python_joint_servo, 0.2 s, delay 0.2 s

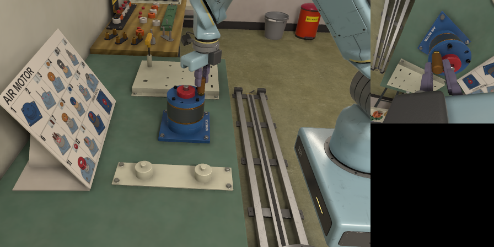R joints -9 35 -48 118 26 50 143, 445 -199 144, 0 0 -100, 64 76 0, 19. Torso joints 586. Base. Camera 463 624 574, 3 -81 -58, -100 -5 2
arm.servo_j([-0.150, 0.616, -0.839, 2.068, 0.447, 0.880, 2.491])
arm.gripper.move(0.019)
torso.move(0.586)
base.move(0.000, 0.000, 0.000)

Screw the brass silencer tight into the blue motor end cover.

arm.servo_j([-0.215, 0.654, -0.933, 2.077, 0.512, 0.926, 2.713])
arm.gripper.move(0.034)
